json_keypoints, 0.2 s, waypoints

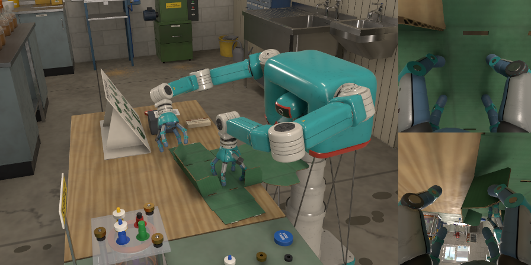R 561 -90 91, 1 65 -76, -76 50 41, 92, tips 0 -52 123, 53 0 123, 0 53 123, -53 0 123. L 406 81 14, 0 -1 -100, 67 74 0, 90, tips 0 50 123, 47 0 122, 0 -53 123, -51 0 123. Base. Camera 899 1222 777, -29 -86 -43, -94 34 -3
{"right": {"points": [559.3, -167.7, 182.1, 603.3, -118.1, 67.5, 518.3, -62.0, 113.7], "thumb": [0.0, -52.5, 123.3], "index": [53.2, 0.0, 123.2], "middle": [0.0, 52.8, 123.1], "ring": [-52.7, 0.0, 123.2]}, "left": {"points": [406.1, 81.5, 134.3, 443.3, 121.1, 14.1, 369.4, 39.9, 14.6], "thumb": [0.0, 50.1, 122.9], "index": [46.6, 0.0, 122.0], "middle": [0.0, -53.0, 122.8], "ring": [-51.3, 0.0, 122.8]}, "base": [0.0, 0.0, 0.000]}

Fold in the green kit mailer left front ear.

{"right": {"points": [552.1, -142.5, 190.5, 596.0, -92.9, 75.8, 511.9, -36.1, 122.7], "thumb": [0.0, -52.4, 123.2], "index": [53.1, 0.0, 123.2], "middle": [0.0, 52.8, 122.8], "ring": [-53.1, 0.0, 123.1]}, "left": {"points": [403.5, 84.3, 122.2, 443.4, 126.5, 2.4, 365.5, 41.0, 2.1], "thumb": [0.0, 50.1, 123.0], "index": [61.1, 0.0, 123.5], "middle": [0.0, -58.1, 122.6], "ring": [-56.8, 0.0, 122.8]}}
